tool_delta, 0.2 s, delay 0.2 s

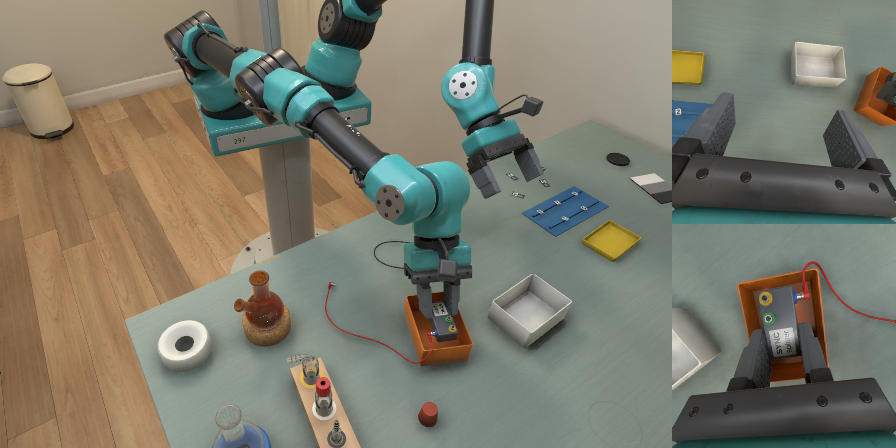R 161 597 474, 7 88 -48, -99 0 -14, 31. L 313 498 678, 39 60 -70, -87 0 -49, 93. Camera 659, 0 66 75, 100 1 0

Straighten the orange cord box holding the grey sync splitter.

R483499531500500500470 L500500500
